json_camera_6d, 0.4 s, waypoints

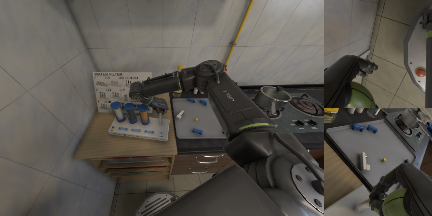R -13 27 651, 2 70 72, 94 -25 22, 2, tips 16 39 123, 22 49 124, 6 64 126, -10 43 56, -22 42 51. L -236 806 544, 54 84 2, 70 -43 -58, 96, tips 15 12 123, 21 -106 124, 4 -106 125, -13 -107 122, -28 -104 102. Base. Head -25 45. Camera 1447, 0 -71 -71
{"right": {"position": [-0.013, 0.027, 0.651], "rotation": [-0.331, -0.673, 0.661, 0.943, -0.249, 0.219], "gripper": 0.002, "thumb": [0.016, 0.039, 0.123], "index": [0.022, 0.049, 0.124], "middle": [0.006, 0.064, 0.126], "ring": [-0.010, 0.043, 0.056], "little": [-0.022, 0.042, 0.051]}, "left": {"position": [-0.236, 0.806, 0.544], "rotation": [0.480, -0.320, 0.817, 0.695, -0.430, -0.576], "gripper": 0.096, "thumb": [0.015, 0.012, 0.123], "index": [0.021, -0.106, 0.124], "middle": [0.004, -0.106, 0.125], "ring": [-0.013, -0.107, 0.122], "little": [-0.028, -0.104, 0.102]}, "base": [0.000, 0.000, 0.000], "head": [-0.436, 0.785]}

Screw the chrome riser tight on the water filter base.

{"right": {"position": [-0.014, 0.029, 0.648], "rotation": [-0.339, -0.667, 0.663, 0.941, -0.247, 0.232], "gripper": 0.008, "thumb": [0.016, 0.036, 0.123], "index": [0.023, 0.052, 0.124], "middle": [0.006, 0.068, 0.126], "ring": [-0.011, 0.043, 0.055], "little": [-0.022, 0.042, 0.051]}, "left": {"position": [-0.236, 0.806, 0.544], "rotation": [0.479, -0.319, 0.817, 0.696, -0.430, -0.576], "gripper": 0.096, "thumb": [0.015, 0.012, 0.123], "index": [0.021, -0.106, 0.124], "middle": [0.004, -0.106, 0.125], "ring": [-0.013, -0.107, 0.122], "little": [-0.028, -0.104, 0.102]}, "base": [0.000, 0.000, 0.000], "head": [-0.434, 0.785]}
